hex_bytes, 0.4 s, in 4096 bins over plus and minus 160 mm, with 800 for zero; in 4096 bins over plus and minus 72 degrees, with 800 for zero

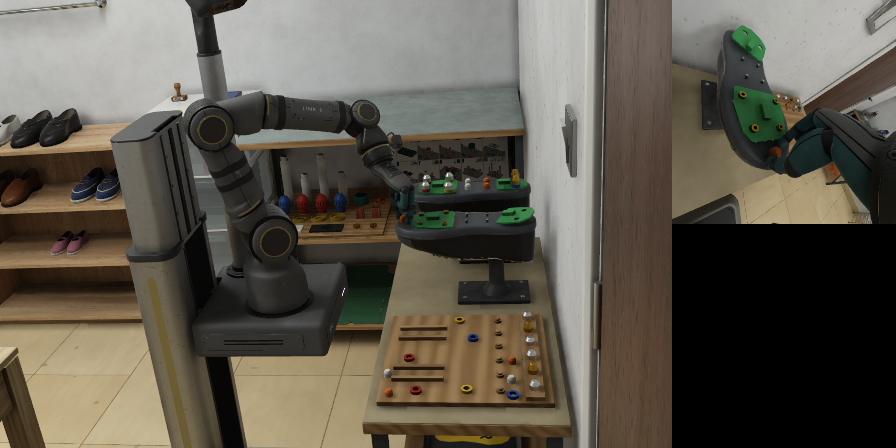R 71 607 1489, 0 100 0, 50 0 -86, 10, tips 13 24 105, 13 56 106, 5 38 52. Base. Camera 790, -4 38 92, 99 11 0

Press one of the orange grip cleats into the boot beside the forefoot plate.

80D815776800800800FD47F28548008077B08008007F3881800800800
